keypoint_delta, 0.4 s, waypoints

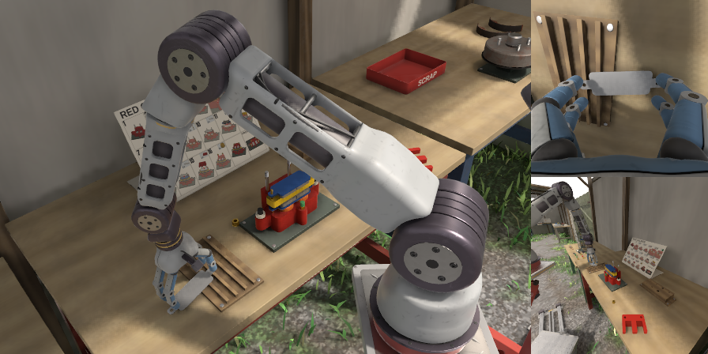R -220 885 767, 12 99 10, -65 16 -75, 102, tips 18 -59 146, 18 59 147, -18 59 147, -18 -59 146. Base. Camera 1752, -3 61 79, 100 5 0

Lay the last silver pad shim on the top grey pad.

R499522502499502495506500501t500500500i500500499m500500499r500500500 B500500500
